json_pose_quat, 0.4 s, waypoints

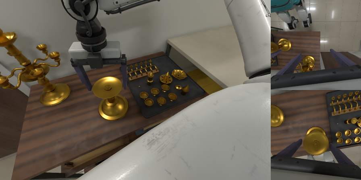R 419 -92 161, 0 1 -100, -48 -88 -1, 124. L 450 260 324, 0 0 -100, 0 100 0, 128. Base. Head -32 52. Camera 134 -40 476, 53 -33 -78, -53 -85 0
{"right": {"position": [0.419, -0.092, 0.161], "rotation": [0.004, -0.969, 0.246, 0.001], "gripper": 0.124}, "left": {"position": [0.450, 0.260, 0.324], "rotation": [0.000, -0.001, 1.000, 0.000], "gripper": 0.128}, "base": [0.000, 0.000, 0.000], "head": [-0.558, 0.901]}

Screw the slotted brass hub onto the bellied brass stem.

{"right": {"position": [0.420, -0.093, 0.172], "rotation": [0.001, -0.970, 0.242, 0.007]}, "head": [-0.557, 0.900]}
